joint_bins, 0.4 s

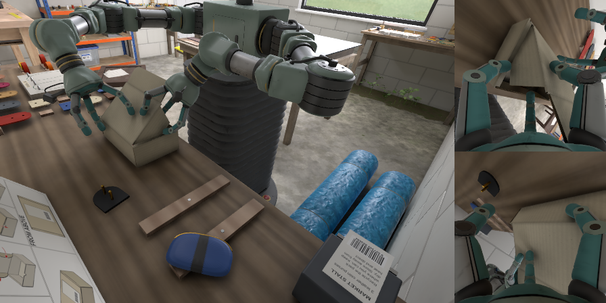R joints 94 14 -96 60 -77 82 -17, 588 39 902, -13 56 -82, -85 -49 -20, 124, tips 0 -70 147, 61 35 147, -61 34 147. L joints 87 50 -85 137 -147 81 50, 475 115 909, 54 -38 -75, 75 -19 63, 72, tips 0 44 146, 38 -22 147, -39 -22 146. Torso joints 261. Base. Camera 768 664 1242, -59 -55 -59, -71 70 6

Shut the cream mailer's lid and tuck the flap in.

128 127 128 128 128 128 127 225 128 128 128 128 128 128 127 130 128 146 130 138 131 158 142 123 121 128 128 128 128 128 128 128 128 128 128 128 128 128
